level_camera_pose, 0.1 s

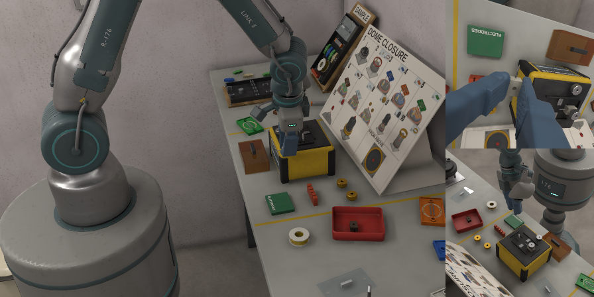R 81 671 1053, -3 97 25, -5 -25 97, 14. Camera 806, -6 53 84, 99 10 0
R520668513497597525495475597014

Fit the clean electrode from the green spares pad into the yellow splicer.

R524666519509597524538474589005
